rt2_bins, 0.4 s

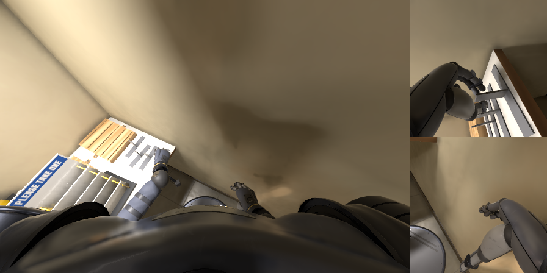R 174 -142 899, -6 11 -99, 100 8 -5, 96, tips 15 -12 123, 21 106 124, 4 106 125, -13 107 122, -28 104 102. L 401 253 865, 32 64 -70, -91 41 -5, 17, tips 15 -31 124, 24 -63 125, 6 -63 125, -10 -41 66, -21 -39 60. Base. Camera 116 -1 1584, 50 -1 -87, -2 -100 0

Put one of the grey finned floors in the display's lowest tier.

0 128 128 128 128 128 128 0 128 128 128 128 128 128 128 128 128 128 128 128 128 128 128 128 128 128 128 128 128 245 128 123 128 128 135 128 128 135 128 128 128 128 128 128 128 128 128 128
